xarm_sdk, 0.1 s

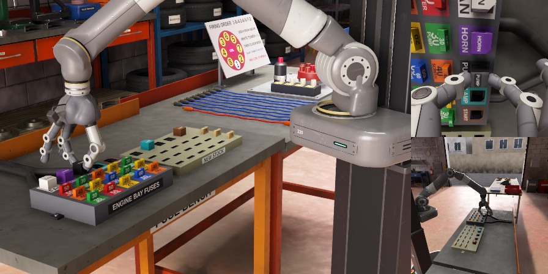R 547 -421 52, 2 -4 -100, 38 -93 4, 21, tips 0 -23 175, 30 96 175, 0 21 177, -30 95 176. Base. Camera 1146 989 563, -55 -79 -29, -82 58 -2
arm.set_servo_cartesian([547.5, -421.3, 52.0, 177.7, -0.1, 22.1])
arm.set_gripper_position(119)
arm.move_thumb(0.0, -23.3, 174.5)
arm.move_index(30.3, 95.6, 175.3)
arm.move_middle(0.0, 21.3, 177.4)
arm.move_ring(-30.3, 95.3, 175.9)
base.move(0.0, 0.0, 0.0)

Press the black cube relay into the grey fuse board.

arm.set_servo_cartesian([546.7, -419.2, 39.9, 178.0, 0.0, 22.1])
arm.set_gripper_position(36)
arm.move_thumb(0.0, 11.4, 157.2)
arm.move_index(30.3, 94.5, 175.6)
arm.move_middle(0.0, -31.0, 143.6)
arm.move_ring(-30.3, 95.1, 176.0)
